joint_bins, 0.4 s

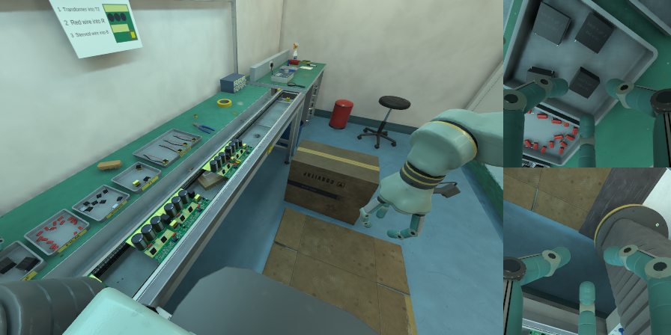R joints 123 31 -129 111 -88 75 51, 420 -162 277, 1 0 -100, -99 12 -1, 41, tips 0 -28 146, 25 14 147, -25 14 146. L joints 113 121 -105 66 -139 110 60, 2 788 137, 0 0 -100, -85 52 1, 45, tips 0 30 146, 27 -15 147, -26 -15 147. Torso joints 356. Base. Head 22 42. Camera 57 34 675, 71 28 -65, 38 -93 1

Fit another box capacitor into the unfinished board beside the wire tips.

128 128 128 128 128 128 128 73 128 128 128 128 128 128 128 128 128 141 126 112 118 132 117 120 80 128 128 128 128 128 128 128 128 128 128 128 128 128 128 128
